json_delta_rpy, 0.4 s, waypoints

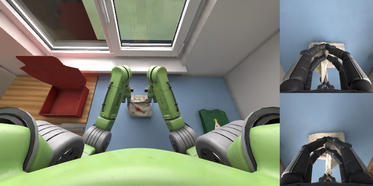R 383 -81 124, -4 0 -100, -100 0 4, 0, tips 18 -3 147, 18 6 148, -18 4 146, -18 -11 148. L 383 88 123, -5 1 -100, 100 0 -5, 0, tips 18 2 147, 18 -7 148, -18 -8 147, -18 8 148. Base. Head 0 62. Camera 96 0 755, 47 0 -88, 0 -100 0

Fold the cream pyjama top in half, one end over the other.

{"right": {"position": {"x": 28.8, "y": -0.9, "z": -15.1}, "rotation": {"roll": 0.0, "pitch": 6.0, "yaw": 0.0}, "thumb": {"thumb_x": 0.0, "thumb_y": 31.4, "thumb_z": -22.1}, "index": {"index_x": 0.0, "index_y": -44.9, "index_z": -35.8}, "middle": {"middle_x": 0.0, "middle_y": -40.6, "middle_z": -32.4}, "ring": {"ring_x": 0.0, "ring_y": 44.6, "ring_z": -32.9}}, "left": {"position": {"x": 25.7, "y": -1.1, "z": -15.4}, "rotation": {"roll": -0.4, "pitch": 5.9, "yaw": 0.0}, "thumb": {"thumb_x": 0.0, "thumb_y": -31.0, "thumb_z": -22.2}, "index": {"index_x": 0.0, "index_y": 44.1, "index_z": -34.8}, "middle": {"middle_x": 0.0, "middle_y": 44.0, "middle_z": -33.8}, "ring": {"ring_x": 0.0, "ring_y": -45.3, "ring_z": -34.6}}, "base": {"forward": 0.1, "left": 0.0, "turn_left": 0.0}}
